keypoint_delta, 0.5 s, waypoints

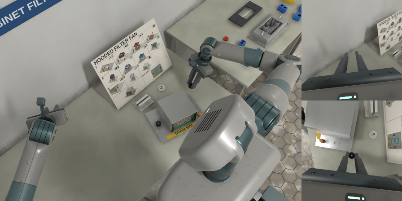R 204 1195 841, -21 97 -11, -50 -1 86, 24. L -403 968 561, -22 67 71, 95 0 30, 30. Camera 1273, -1 85 53, 100 1 0

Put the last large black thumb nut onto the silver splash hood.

R508519400493500505504501490 L500500500
